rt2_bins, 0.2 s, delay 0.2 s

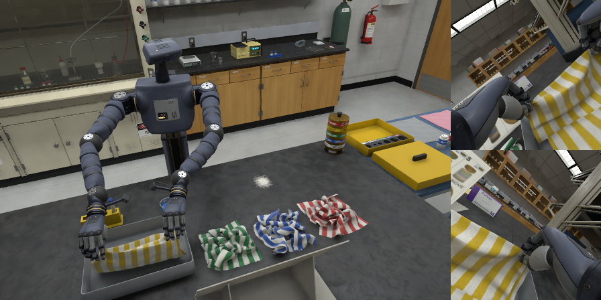R 873 -240 122, 60 3 -80, 80 3 60, 0, tips 17 38 125, 23 51 126, 3 52 125, -13 47 122, -28 49 109. L 843 -14 128, 58 -12 -80, -79 17 -60, 0, tips 16 -40 125, 22 -53 126, 4 -51 125, -13 -47 122, -28 -49 110. Base. Camera 1571 99 899, -84 11 -52, 17 98 -5

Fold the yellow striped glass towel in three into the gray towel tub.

0 123 127 137 128 132 128 255 128 128 128 128 128 128 128 128 128 128 128 128 128 128 128 124 127 131 129 134 128 255 128 128 128 128 128 128 128 128 128 128 128 128 128 128 128 128 128 128
